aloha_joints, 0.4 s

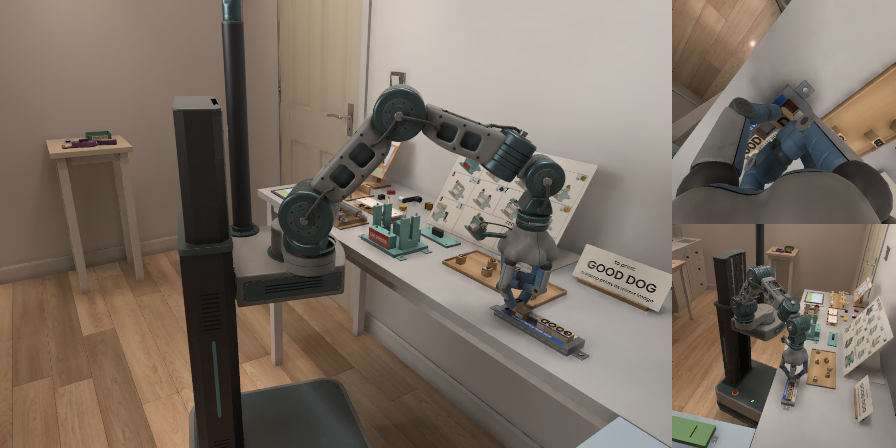R joints 95 -69 32 87 0 62 -41, 441 -353 49, 0 0 -100, 96 26 0, 18, tips 0 -18 157, -23 0 94, 0 19 158, 16 0 122. Torso joints 498. Base. Camera -178 -1048 528, 28 89 -36, 96 -29 2
[1.653, -1.211, 0.550, 1.513, 0.004, 1.081, -0.712, 0.11, 0.000, -0.018, 0.157, -0.023, 0.000, 0.094, 0.000, 0.019, 0.158, 0.016, 0.000, 0.122, 0.498, 0.000, 0.000, 0.000]

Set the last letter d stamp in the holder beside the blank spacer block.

[1.650, -1.208, 0.565, 1.516, 0.004, 1.063, -0.713, 0.02, 0.000, -0.013, 0.155, -0.023, 0.000, 0.098, 0.000, 0.010, 0.154, 0.025, 0.000, 0.106, 0.498, 0.000, 0.000, 0.000]
